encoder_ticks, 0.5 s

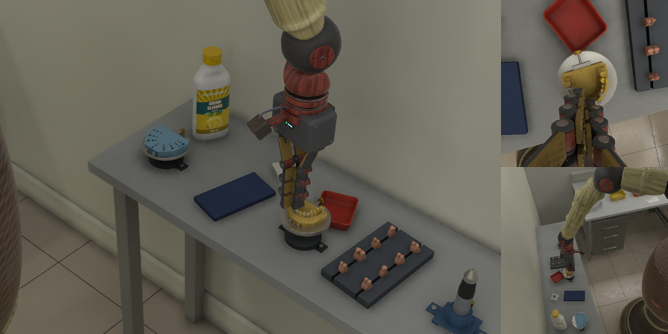R joints 53 41 38 75 0 25 -17, 393 -473 96, 0 -1 -100, -58 -82 0, 0. Torso joints 271. Camera -582 -682 947, 75 22 -63, 32 -95 5
2646,2515,2485,2902,2046,2328,1852,0,271

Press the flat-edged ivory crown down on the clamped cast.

2646,2540,2486,2885,2046,2321,1853,0,271
